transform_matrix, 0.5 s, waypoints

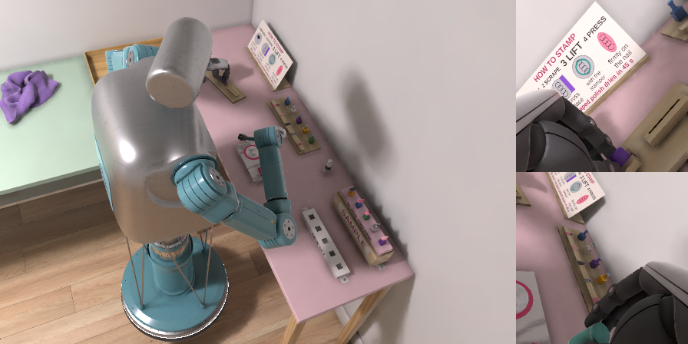R 403 29 956, 5 4 -100, 79 61 7, 14, tips 16 31 124, 24 59 125, 7 60 126. L 415 538 835, 23 9 -97, -96 -13 -24, 0, tips 15 -40 124, 21 -54 125, 4 -52 125. Base. Camera -157 -846 2213, 30 51 -80, 91 -40 9
right matrix: -0.614 0.787 0.054 0.403 0.789 0.613 0.041 0.029 -0.001 0.067 -0.998 0.956; gripper: 0.014; thumb: 0.016 0.031 0.124; index: 0.024 0.059 0.125; middle: 0.007 0.060 0.126
left matrix: 0.152 -0.961 0.232 0.415 -0.987 -0.134 0.091 0.538 -0.056 -0.243 -0.968 0.835; gripper: 0.000; thumb: 0.015 -0.040 0.124; index: 0.021 -0.054 0.125; middle: 0.004 -0.052 0.125
base: 0.000 0.000 0.000

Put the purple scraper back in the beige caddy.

right matrix: -0.575 0.818 0.026 0.425 0.693 0.471 0.545 0.046 0.434 0.332 -0.838 0.974; gripper: 0.000; thumb: 0.017 0.049 0.118; index: 0.022 0.050 0.122; middle: 0.006 0.050 0.122
left matrix: 0.154 -0.960 0.232 0.414 -0.986 -0.135 0.093 0.538 -0.058 -0.243 -0.968 0.834; gripper: 0.009; thumb: 0.015 -0.032 0.124; index: 0.021 -0.062 0.125; middle: 0.004 -0.060 0.125
